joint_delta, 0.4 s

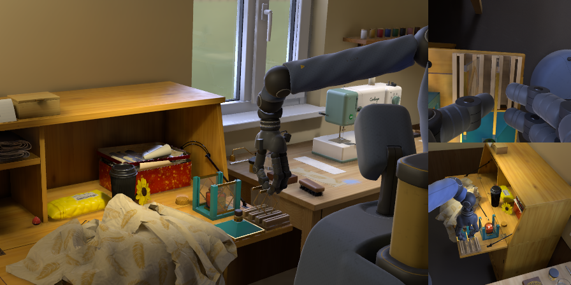R joints 148 24 -127 112 -65 49 -20, 637 -113 116, -9 -2 -100, -98 -16 9, 11, tips 0 -18 176, 15 16 178, -15 16 178. Torso joints 286. Base. Camera -824 900 740, 84 -47 -27, -48 -88 3

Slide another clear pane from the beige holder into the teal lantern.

R496504503507503493507490t500506500i500494500m500495500 B500500500
